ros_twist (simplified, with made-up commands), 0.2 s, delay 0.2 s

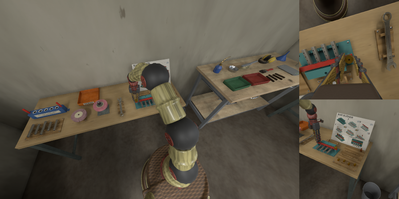R 670 63 68, 0 1 -100, 30 95 0, 27. Camera 49 165 841, 58 -23 -78, -36 -93 0

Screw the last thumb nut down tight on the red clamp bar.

twist: {linear: {x: 0.002, y: 0.001, z: 0.001}, angular: {x: 0.00, y: 0.00, z: -2.07}}
gripper: {position: 0.023}
